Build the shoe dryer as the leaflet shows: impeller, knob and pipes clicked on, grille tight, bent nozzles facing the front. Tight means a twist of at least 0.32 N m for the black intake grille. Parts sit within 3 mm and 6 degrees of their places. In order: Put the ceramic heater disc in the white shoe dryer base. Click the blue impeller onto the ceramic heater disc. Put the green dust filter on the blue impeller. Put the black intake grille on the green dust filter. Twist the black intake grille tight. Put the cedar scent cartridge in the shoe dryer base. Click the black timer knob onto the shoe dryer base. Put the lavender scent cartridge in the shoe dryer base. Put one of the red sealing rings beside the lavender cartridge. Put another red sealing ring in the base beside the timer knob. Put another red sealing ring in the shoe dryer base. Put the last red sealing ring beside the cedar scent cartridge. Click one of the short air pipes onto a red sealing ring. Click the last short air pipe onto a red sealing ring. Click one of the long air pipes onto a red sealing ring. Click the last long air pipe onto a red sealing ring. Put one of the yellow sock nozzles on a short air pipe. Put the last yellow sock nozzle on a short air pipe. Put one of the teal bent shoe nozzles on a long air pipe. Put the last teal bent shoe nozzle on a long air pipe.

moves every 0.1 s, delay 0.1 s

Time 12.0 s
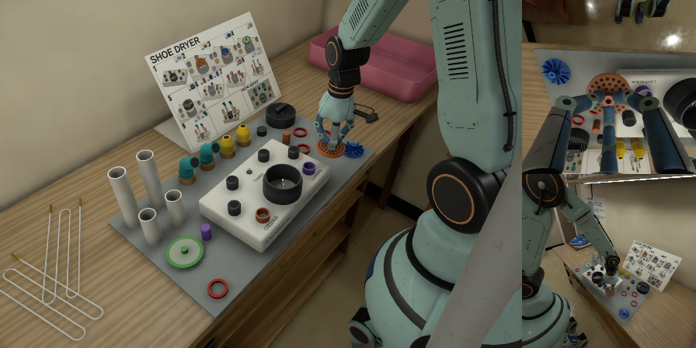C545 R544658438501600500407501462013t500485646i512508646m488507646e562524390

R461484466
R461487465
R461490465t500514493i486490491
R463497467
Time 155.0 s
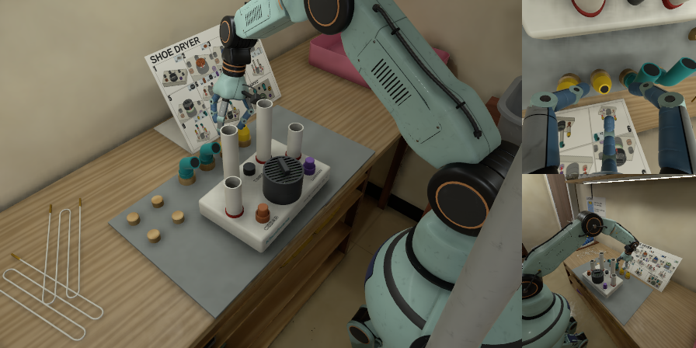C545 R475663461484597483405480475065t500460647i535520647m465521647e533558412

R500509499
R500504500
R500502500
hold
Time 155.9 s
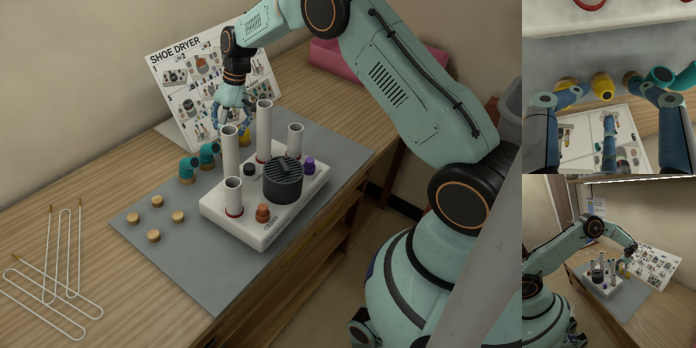C545 R475669461484597483405480475064t500461647i535520647m465520647e531561414

R499522500500501501500t500505500i495498500m505497500
R500518500t500505500i495498500m505497500
R501510501500500500500t500505500i495498500m505497500
R501504500t500505500i496497500m505497500
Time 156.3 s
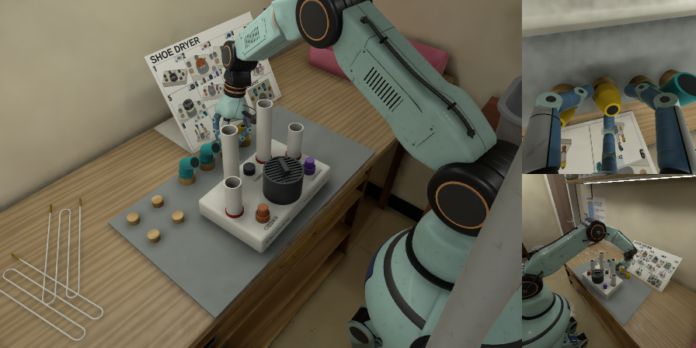C545 R475677461483597483405479476050t500468646i529517647m471517647e530566416

R500501500t500505500i496497500m505497500
Rt500505500i496497500m505497500
Rt500505500i495497500m505497500
Rt500501500i499499500m502499500
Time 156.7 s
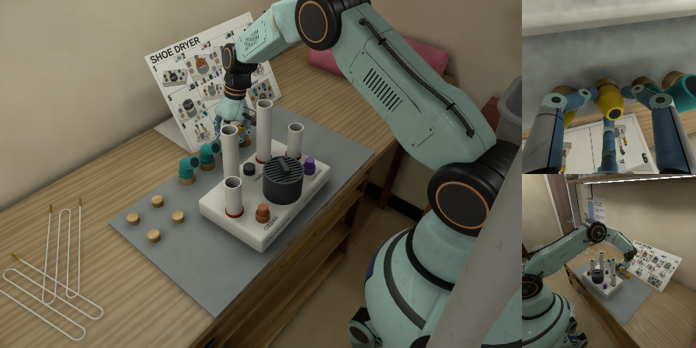C545 R475679461483597483405479476038t500474647i524514647m477513647e530567416

Rt500504498i494496497m507496497
R500499500t500508496i488493494m512493494
R500493500t500511495i485492493m515492492
R500484500m514492494
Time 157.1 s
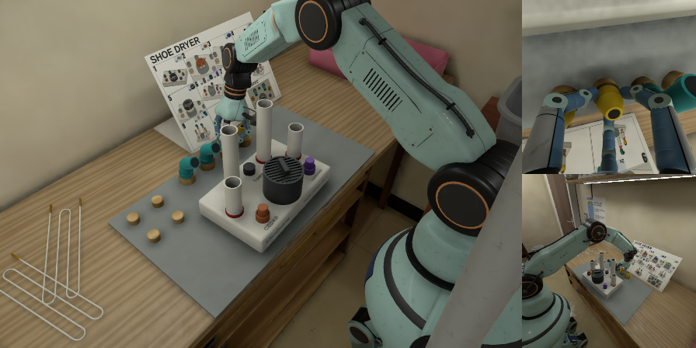C545 R475678461483597483405479476035t500474646i523512646m478512647e530567416

R500470499m513493494
R500458499
R500449500
R502448501
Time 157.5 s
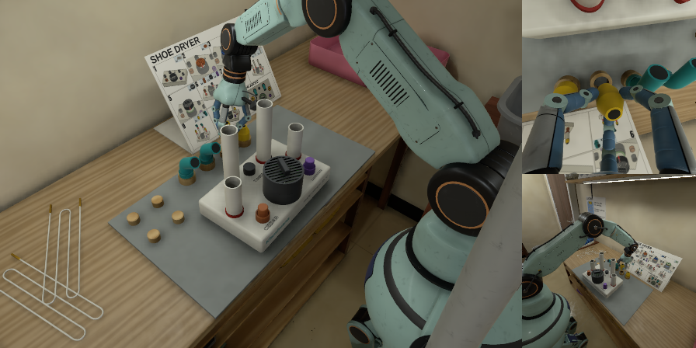C545 R475663461483597483405479476035t500475646i523513646m478512646e532560413

R511452503
R522457507500498500500
R534466509500497500500
R544475508499497499500
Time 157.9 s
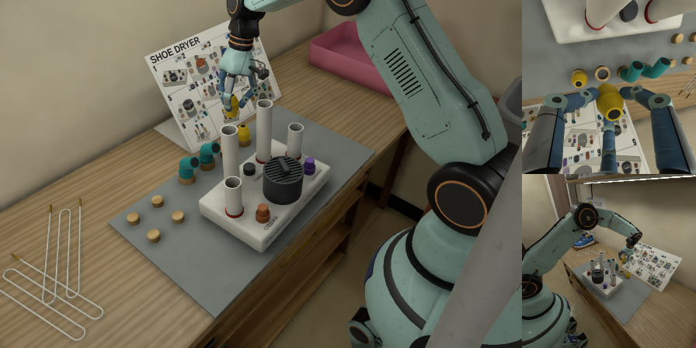C545 R482643463483597483406479474035t500475646i523513646m478512646e538549409

R548483501499497499500
R550485494500496500500
R549487485500496500500
R546489476500496499500
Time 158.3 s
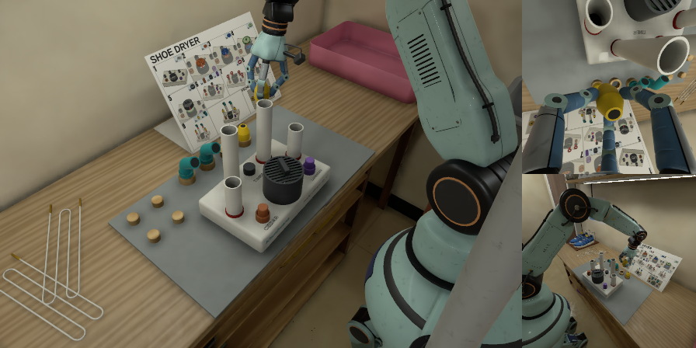C545 R503635463483597482407478470035t500475646i523513646m478512646e549538405

R540492468500496499500
R534495463499496499500
R524502469
R515509477499498499500
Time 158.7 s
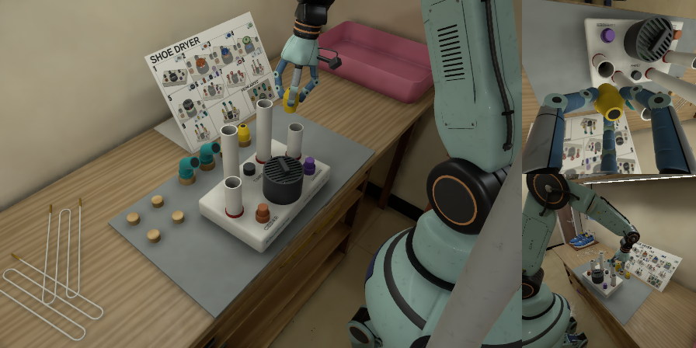C545 R520632449484597481409479465035t500475646i523513646m478512646e559527394

R506513488
R501514496
R500510500
R500506500
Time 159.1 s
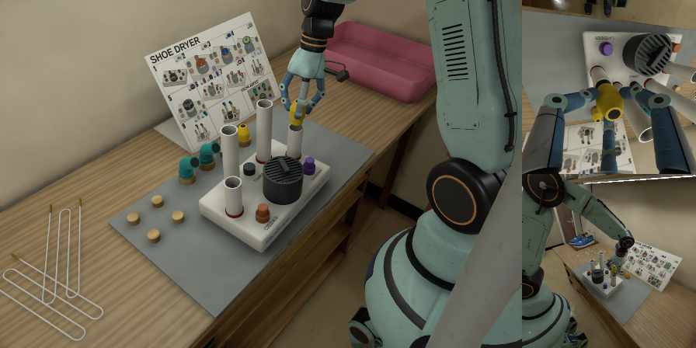C545 R522637444485597480409479464035t500475646i523513646m478512646e561525391

R500502500
hold
hold
R499501500502500499500
R499503499504500498500
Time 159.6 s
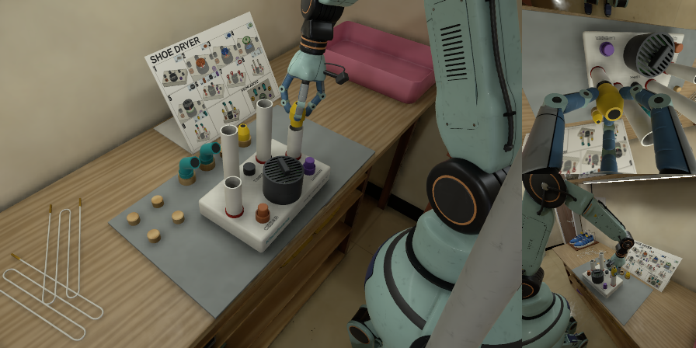C545 R522638444485597480409479464035t500475646i523513646m478512646e560526392

R499508499
R500513500
R500516501
R500515500
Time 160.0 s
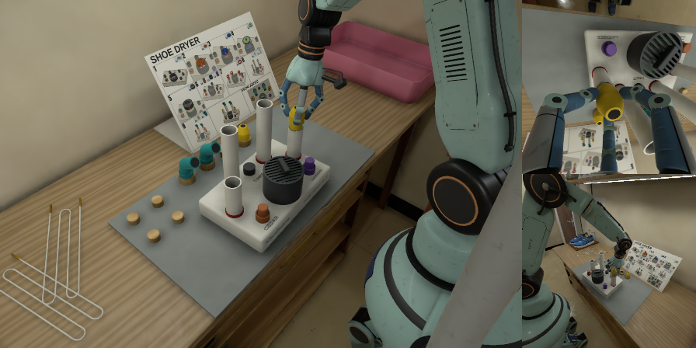C545 R522642444487598484409482463035t500475646i523513646m478512646e559526392

R500511500
R500507500
hold
hold
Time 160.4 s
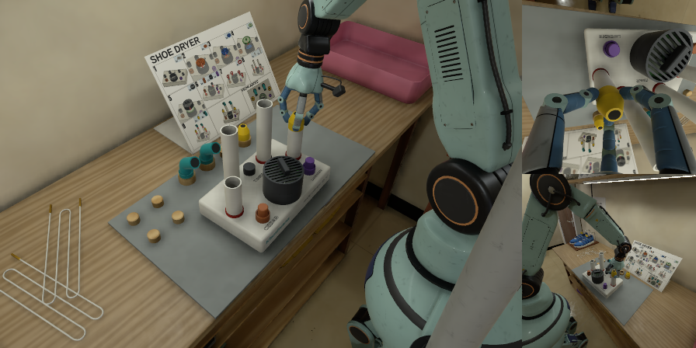C545 R522646444487598484409482463035t500475646i523513646m478513646e558528394

R500505500t500507498i490494497m510494496
R500506500t500502499i497498499m503498499
R500505500t500499500i501500500m499500500
R500502500t500496500i502501500m497501500
R500494499t500494500i504502500m496502500
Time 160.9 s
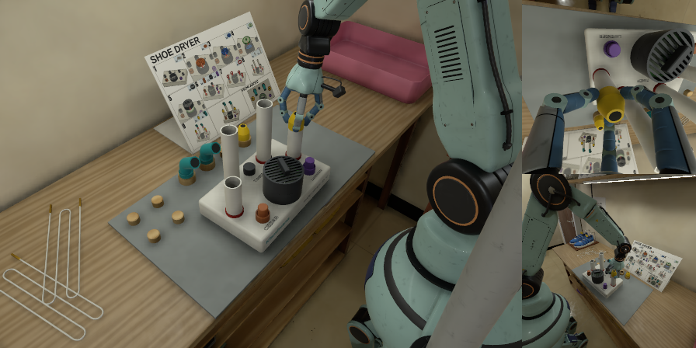C545 R522646444487598484409482463036t500475645i524514646m478513646e558528395

R500484499t500485501i511507500m487507500
R500469500t500488501i510506500m489506500
R500460503t500492501i507504500
R498465512501500499500m497502500
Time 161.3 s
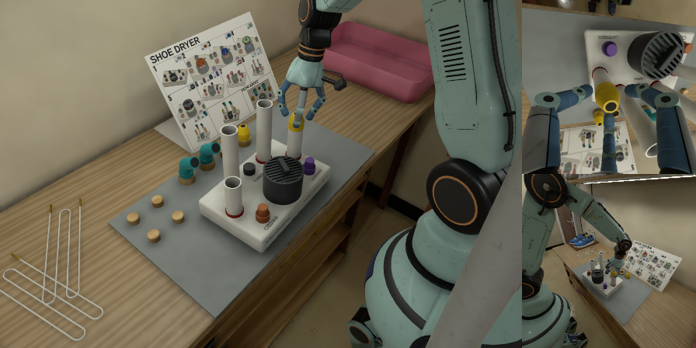C545 R522639444487598484409482463058t500462646i532519646m468518646e560525391

R495478524502500498500
R489495537503500497500
R483510544504500497500
R476522541504500497500
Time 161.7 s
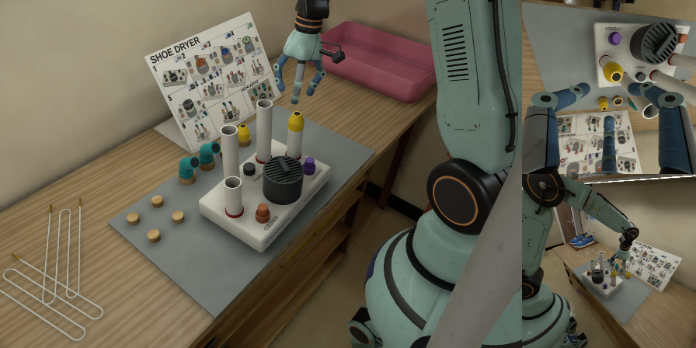C545 R520629454490599487408486463064t500460647i534520646m465520646e559526393

R470528536505500496500
R465532528505500496500
R461534521505500497500
R459535513505500498500
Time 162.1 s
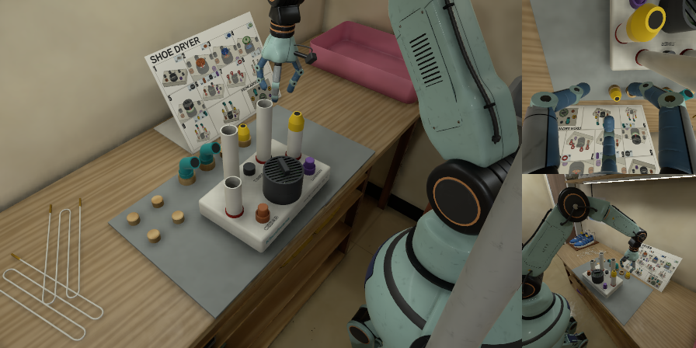C545 R508640470496600493408493462064t500460647i534520646m465520646e549540406

R458537508505500498500
R464539503504500498500
R471540500503500499500
R483532500
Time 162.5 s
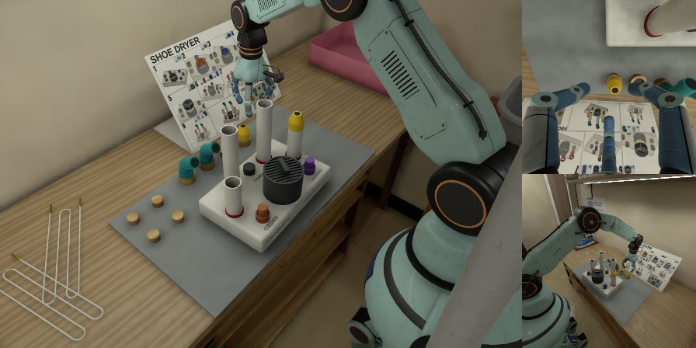C545 R491656474500600498408499462064t500460647i534520646m465520646e537554412

R493522500
R498513499501500500500
R499506499
hold
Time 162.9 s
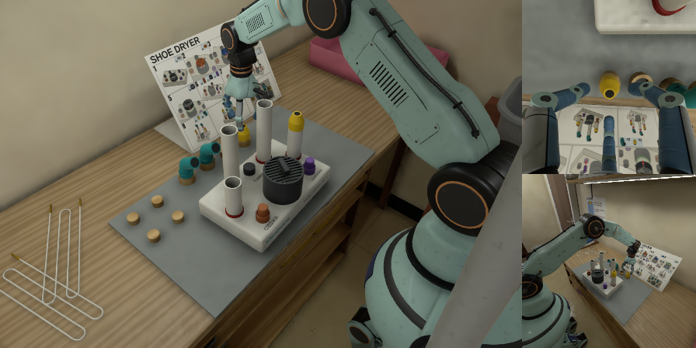C545 R486667474501600500408501462064t500460647i534520646m465520646e532561414

R500501500
hold
hold
R500508500t500505500i496498500m504498500
R500516500
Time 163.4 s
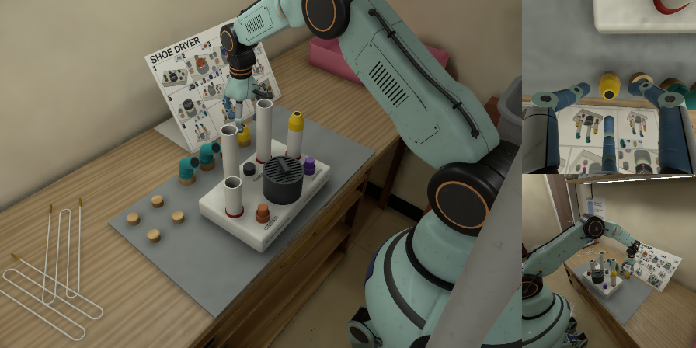C545 R486667474501600500408501462064t500460647i534520646m465520646e532561414

R501522500t500505500
R500523500500500501500t500505500i496498500m504498500
R500518500t500505500i496498500m503498500
R500510500t500505500m503498500
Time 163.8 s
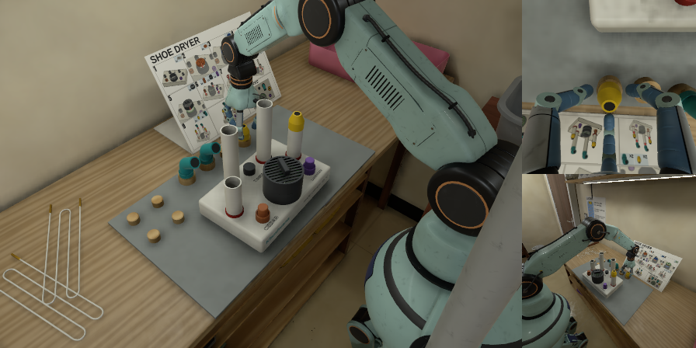C545 R486676474500600500408500462054t500466647i531518646m469518646e531566416

R500504500t500505500i496498500m503498500
Rt500505500i497498500m503498500
Rt500505500i497498500m503498500
Rt500505500i497498500m503498500
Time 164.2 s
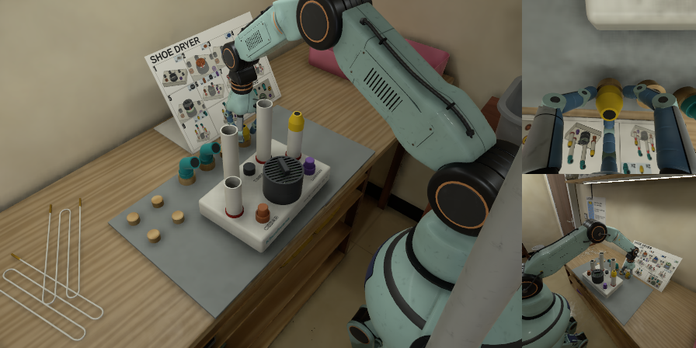C545 R486679474500600500408500462044t500472647i526515646m473516646e530567417

Rt500505500i497498500m503498500
Rt500499500i497498501m503498501
R500499499t500502499i499499500m501499500
R500493499t500506497i493496497m506497497
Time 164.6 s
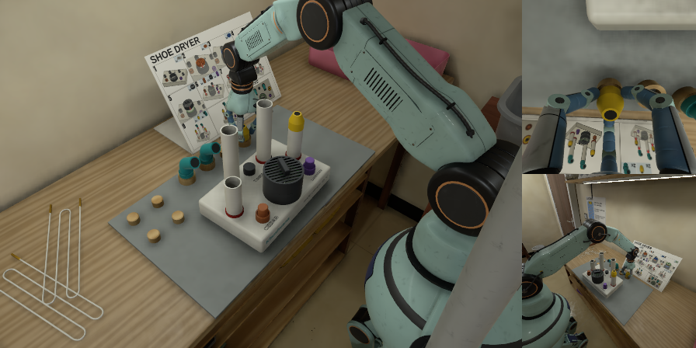C545 R487678474500600500408500462038t500476647i524514647m476514646e531567417

R500485500t500512496i489493495m511494495
R500471500t500512496i487492494m513493495
R500459499m512493495
R500451495t500510496
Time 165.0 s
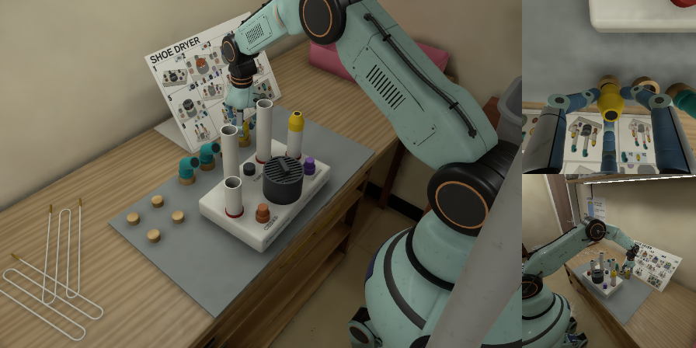C545 R486672474500600500408500462035t500477646i523513646m477514646e532563415

R500450490t500509496i489493495m510494496
R500451484t500508497i490494496m509494497
R500454479i489493495m510494496
R499456473t500510496i487492494m512493495
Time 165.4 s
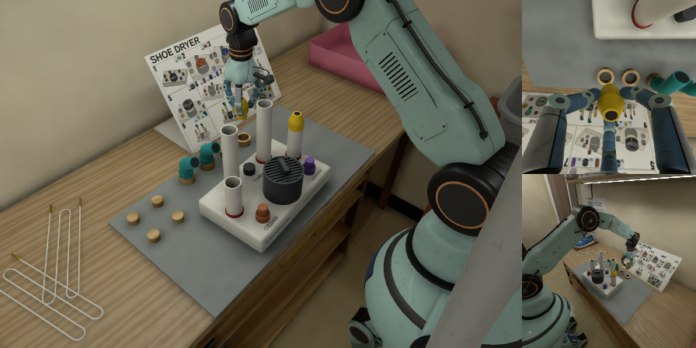C545 R486650470500600501408500462035t500478646i523513646m477514646e536550408

R499460468
R499463463
R500467460
R499471458
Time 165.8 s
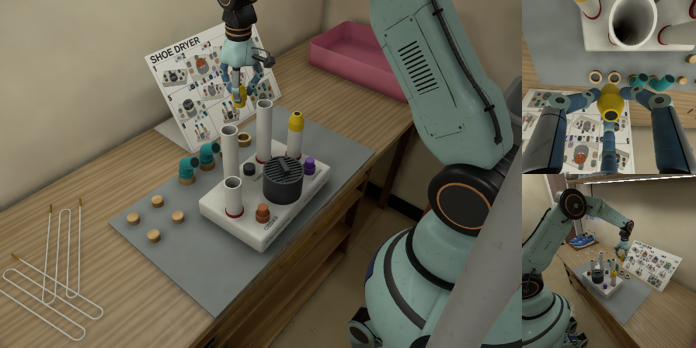C545 R486632456499600501408500462034t500478646i523513646m477514646e541537396

R499474456
R499477453
R499480451
R498484450
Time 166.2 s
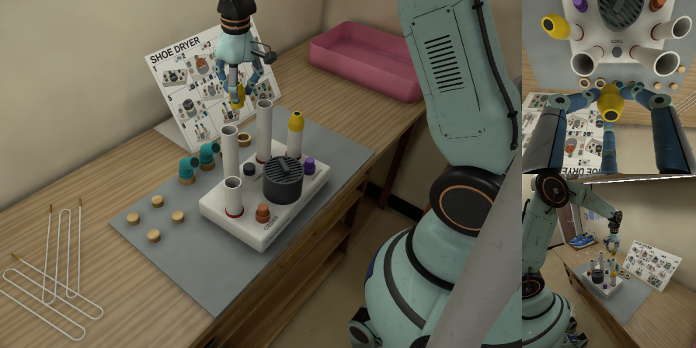C545 R486620437500600501408500462034t500478646i523513646m477514646e547526382

R498488451
R499494450
R499501449
R499514453
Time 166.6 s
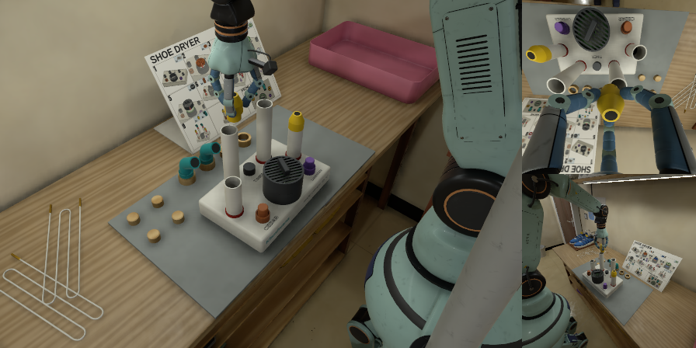C545 R485615415500600501408500462034t500478646i523513646m477514646e554520371

R499526458
R498537470
R499542481
R500537491
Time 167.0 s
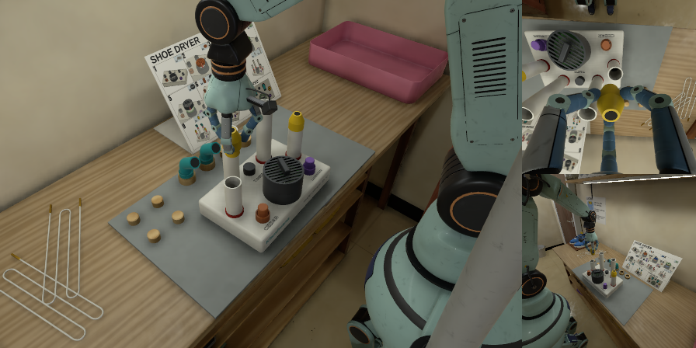C545 R485625397500600501408500462034t500478646i523513646m477514646e554519366

R500527496
R500516499
R500508500
R500503500
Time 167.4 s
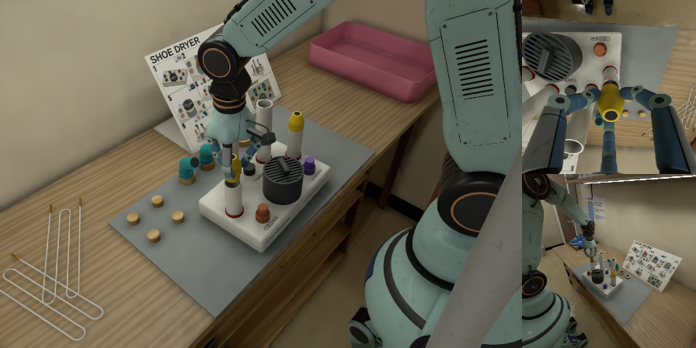C545 R485638394500600500408500462034t500478646i523513646m477514646e548521368

hold
hold
R500501500499500500500
R499503500
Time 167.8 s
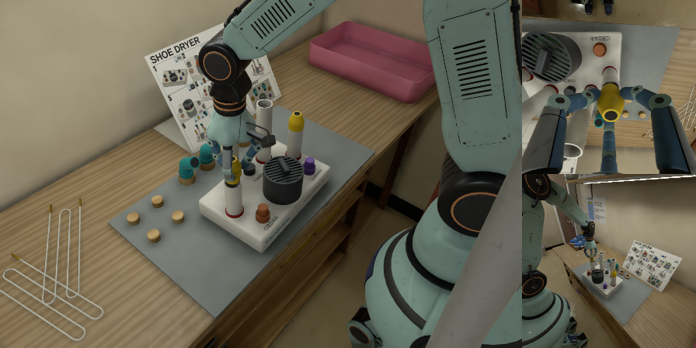C545 R485639394500600500408500462034t500478646i523513646m477513646e548522368

R499508500499500501500
R500512500
R501515500
R500515500t500508497i490493496m510494496
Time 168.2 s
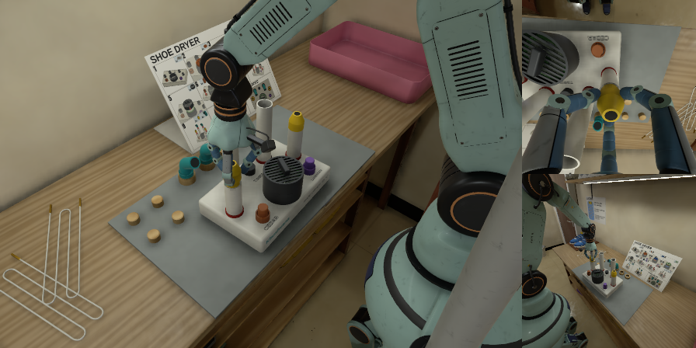C545 R485643394499600499408499462034t500478646i523513646m477513646e546522369

R500511500
R500506500t500506498i492495497m508495497
R501505500t500507497i490494496m509495497
Rt500508497i489493495m510494496
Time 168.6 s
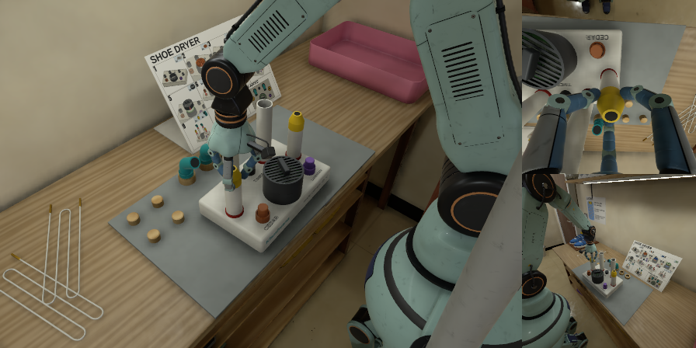C545 R485646394499600499408499462035t500478646i523514646m477514646e544524370

Rt500509496i487492494m512493495
hold
R500505500t500507498i491494497m509495497
Rt500502499i497498499m503498499
R500506500t500499500i501501500m499501500
R500505500t500497500i503502500m497502500
R500501500t500495500i504503500m496503500
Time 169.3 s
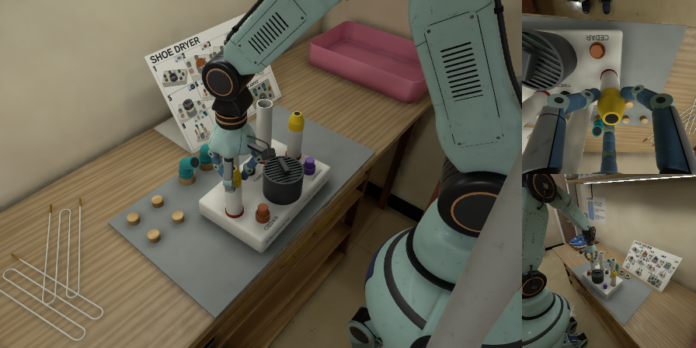C545 R485647394499600499408499462037t500477646i524514646m475514646e544524371

R500492500t500484501i511506501m489506501
R500483500t500486501i508505501m491505501
R500470501t500490501i505503501m495503501
R499459503t500497500
